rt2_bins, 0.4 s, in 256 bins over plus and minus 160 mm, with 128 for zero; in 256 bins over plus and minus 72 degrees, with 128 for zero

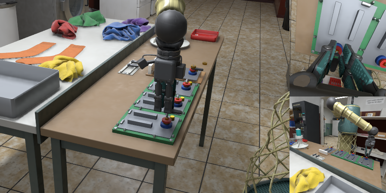R 734 54 84, -1 0 -100, -58 -81 0, 18. Camera 1072 864 515, -29 -86 -42, -95 30 5

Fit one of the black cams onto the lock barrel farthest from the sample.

0 128 129 127 128 128 128 254
